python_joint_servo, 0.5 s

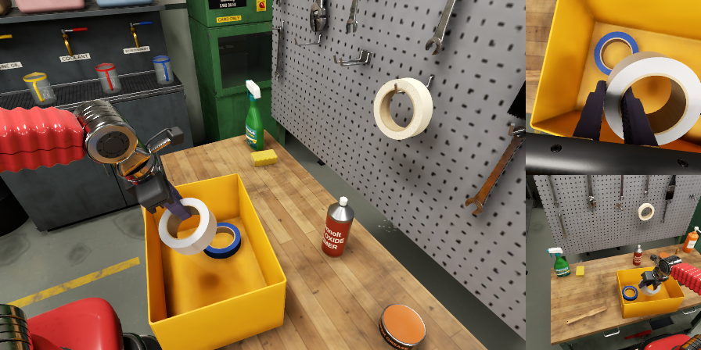R joints -14 -20 125 7 53 15, 401 126 208, 33 19 -92, -3 -98 -21, 21. Camera 353 -388 687, 35 71 -62, 90 -44 0
arm.servo_j([-0.249, -0.347, 2.184, 0.130, 0.932, 0.256])
arm.gripper.move(0.021)

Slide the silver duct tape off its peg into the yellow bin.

arm.servo_j([-0.316, -0.093, 2.117, 0.001, 1.070, 0.423])
arm.gripper.move(0.000)
